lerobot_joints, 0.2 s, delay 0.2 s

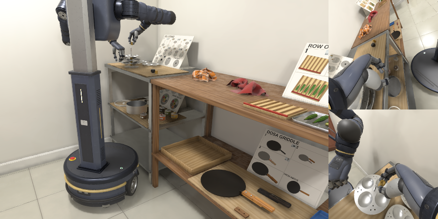R joints 83 34 -87 85 120 -63 -26, 511 -39 1055, -35 9 -93, 26 97 0, 12, tips 14 34 124, 23 61 125, 6 61 125, -10 43 56, -22 42 51. L joints 45 33 -68 121 72 -69 -28, 329 0 937, 0 0 -100, 23 97 0, 21, tips 15 -28 124, 24 -65 126, 7 -65 126, -9 -40 66, -21 -39 60. Torso joints 772. Base. Camera -1332 -841 1168, 91 26 -33, 28 -96 2
{"right_j1.pos": 83.5, "right_j2.pos": 33.5, "right_j3.pos": -87.3, "right_j4.pos": 84.5, "right_j5.pos": 119.5, "right_j6.pos": -63.2, "right_j7.pos": -25.8, "right_grip.pos": 12, "right_thumb_x.pos": 14.3, "right_thumb_y.pos": 33.8, "right_thumb_z.pos": 123.6, "right_index_x.pos": 23.4, "right_index_y.pos": 60.6, "right_index_z.pos": 124.6, "right_middle_x.pos": 5.8, "right_middle_y.pos": 60.7, "right_middle_z.pos": 124.8, "right_ring_x.pos": -9.8, "right_ring_y.pos": 42.6, "right_ring_z.pos": 56.1, "right_little_x.pos": -22.0, "right_little_y.pos": 41.7, "right_little_z.pos": 50.9, "left_j1.pos": 45.0, "left_j2.pos": 33.4, "left_j3.pos": -68.2, "left_j4.pos": 120.5, "left_j5.pos": 72.5, "left_j6.pos": -69.4, "left_j7.pos": -28.5, "left_grip.pos": 22, "left_thumb_x.pos": 15.5, "left_thumb_y.pos": -28.4, "left_thumb_z.pos": 123.9, "left_index_x.pos": 23.8, "left_index_y.pos": -64.9, "left_index_z.pos": 125.6, "left_middle_x.pos": 6.6, "left_middle_y.pos": -64.7, "left_middle_z.pos": 125.6, "left_ring_x.pos": -9.4, "left_ring_y.pos": -40.0, "left_ring_z.pos": 66.2, "left_little_x.pos": -21.2, "left_little_y.pos": -39.2, "left_little_z.pos": 59.5, "t1.pos": 772.4, "forward.pos": 0.0, "left.pos": 0.0, "turn_left.pos": 0.0}

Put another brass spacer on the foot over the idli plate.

{"right_j1.pos": 83.3, "right_j2.pos": 36.1, "right_j3.pos": -88.7, "right_j4.pos": 92.2, "right_j5.pos": 113.7, "right_j6.pos": -57.7, "right_j7.pos": -22.5, "right_grip.pos": 0, "right_thumb_x.pos": 14.8, "right_thumb_y.pos": 47.3, "right_thumb_z.pos": 119.1, "right_index_x.pos": 22.4, "right_index_y.pos": 55.1, "right_index_z.pos": 122.6, "right_middle_x.pos": 5.8, "right_middle_y.pos": 53.3, "right_middle_z.pos": 121.3, "right_ring_x.pos": -9.9, "right_ring_y.pos": 42.1, "right_ring_z.pos": 56.5, "right_little_x.pos": -21.6, "right_little_y.pos": 41.6, "right_little_z.pos": 51.1, "left_j1.pos": 45.0, "left_j2.pos": 33.4, "left_j3.pos": -68.2, "left_j4.pos": 120.4, "left_j5.pos": 72.5, "left_j6.pos": -69.4, "left_j7.pos": -28.6, "left_grip.pos": 23, "left_thumb_x.pos": 15.5, "left_thumb_y.pos": -28.5, "left_thumb_z.pos": 123.9, "left_index_x.pos": 23.3, "left_index_y.pos": -64.9, "left_index_z.pos": 125.2, "left_middle_x.pos": 6.2, "left_middle_y.pos": -65.0, "left_middle_z.pos": 125.7, "left_ring_x.pos": -9.5, "left_ring_y.pos": -40.0, "left_ring_z.pos": 66.2, "left_little_x.pos": -21.0, "left_little_y.pos": -39.3, "left_little_z.pos": 59.6, "t1.pos": 772.4, "forward.pos": 0.0, "left.pos": 0.0, "turn_left.pos": 0.0}
